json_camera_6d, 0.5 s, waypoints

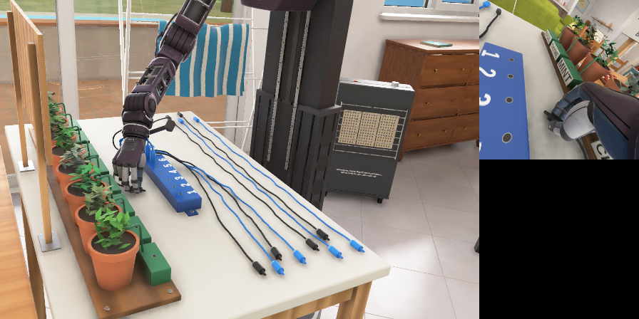R -246 66 1101, 2 95 32, -18 32 -93, 8, tips 13 30 103, 18 50 105, 3 50 104, -8 34 53, -18 33 47. Base. Camera 536, 9 -91 -40
{"arm": {"position": [-0.246, 0.066, 1.101], "rotation": [0.984, 0.039, -0.175, -0.178, 0.321, -0.930], "gripper": 0.008, "thumb": [0.013, 0.030, 0.103], "index": [0.018, 0.050, 0.105], "middle": [0.003, 0.050, 0.104], "ring": [-0.008, 0.034, 0.053], "little": [-0.018, 0.033, 0.047]}, "base": [0.000, 0.000, 0.000]}

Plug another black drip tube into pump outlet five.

{"arm": {"position": [-0.247, 0.055, 1.098], "rotation": [0.984, 0.038, -0.175, -0.178, 0.322, -0.930], "gripper": 0.000, "thumb": [0.013, 0.042, 0.100], "index": [0.019, 0.042, 0.103], "middle": [0.005, 0.045, 0.102], "ring": [-0.008, 0.034, 0.049], "little": [-0.017, 0.034, 0.045]}, "base": [0.000, 0.000, 0.000]}
